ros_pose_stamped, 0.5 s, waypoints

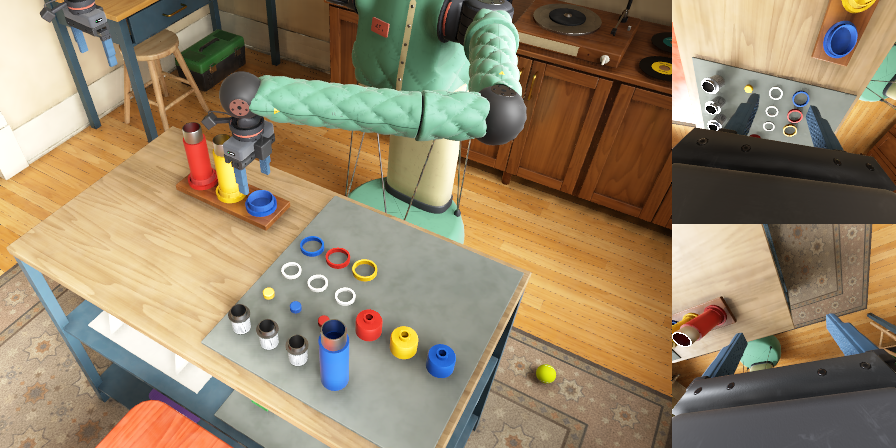R 781 -496 328, 0 0 -100, 0 -100 0, 110. L 850 104 258, 0 0 -100, -100 -9 0, 66. Base. Camera 1510 827 1080, -56 -43 -71, -60 80 -1
right_pose: {position: {x: 0.7806, y: -0.4961, z: 0.3278}, orientation: {x: 1.000, y: 0.000, z: 0.001, w: 0.000}}
right_gripper: {position: 0.1100}
left_pose: {position: {x: 0.8500, y: 0.1037, z: 0.2579}, orientation: {x: 0.738, y: -0.675, z: 0.000, w: 0.002}}
left_gripper: {position: 0.0657}
base: {forward: 0.0000, left: 0.0000, turn_left: 0.000}

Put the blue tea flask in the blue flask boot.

right_pose: {position: {x: 0.7807, y: -0.4961, z: 0.3278}, orientation: {x: 1.000, y: 0.000, z: 0.002, w: 0.001}}
left_pose: {position: {x: 0.9409, y: 0.2854, z: 0.2601}, orientation: {x: 0.738, y: -0.675, z: -0.001, w: 0.000}}
